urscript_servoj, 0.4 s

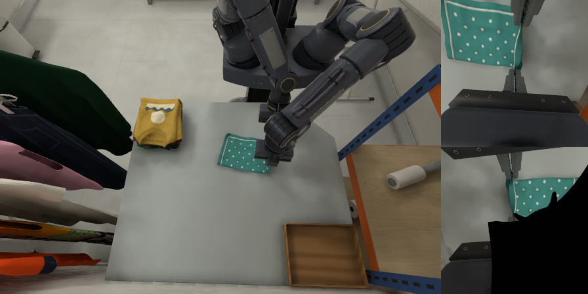R joints -25 42 4 121 99 -31 -73, 429 -47 87, 38 -1 -93, -11 -99 -4, 3. L joints -20 67 18 68 -41 65 -134, 530 -61 86, 1 4 -100, 11 99 4, 2. Torso joints 535. Base. Camera 817 -208 817, -42 -3 -91, -3 100 -2
servoj([-0.4327, 0.7329, 0.0654, 2.1047, 1.7214, -0.5330, -1.2780]) # right
rq_move(247) # right
servoj([-0.3447, 1.1618, 0.3176, 1.1813, -0.7090, 1.1395, -2.3395]) # left
rq_move(250) # left
set_torso([0.535])
set_base([0.000, 0.000, 0.0000])

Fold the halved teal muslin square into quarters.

servoj([-0.4064, 0.6871, 0.0753, 2.1234, 1.7512, -0.5245, -1.3278]) # right
rq_move(255) # right
servoj([-0.3718, 1.1625, 0.3195, 1.1560, -0.7079, 1.1721, -2.3364]) # left
rq_move(244) # left
set_base([0.000, 0.000, -0.0003])
